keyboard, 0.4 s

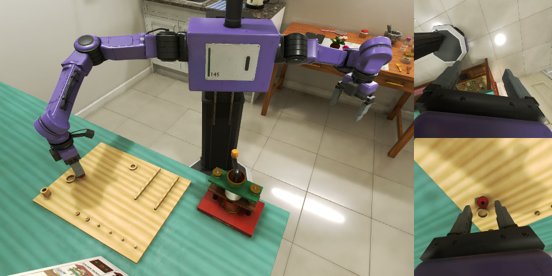R -470 692 556, 0 100 0, 66 0 -75, 52. L 510 502 686, 0 100 0, 50 0 -87, 94. Base. Camera 1553, 1 69 72, 100 -2 0

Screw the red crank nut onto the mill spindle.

R> a1 f25 w1
